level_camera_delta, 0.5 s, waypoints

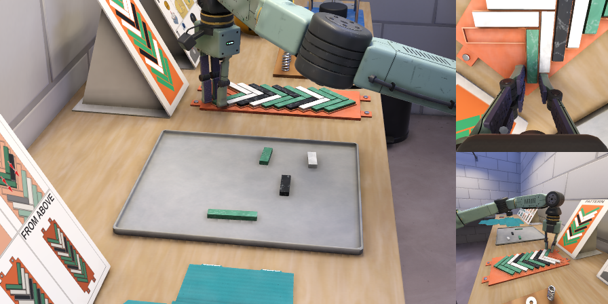R -18 559 1324, 0 100 -1, 60 0 -80, 21. Base. Camera 586, 0 46 89, 100 -1 0

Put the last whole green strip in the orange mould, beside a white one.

R500480485500500500501 B500500500
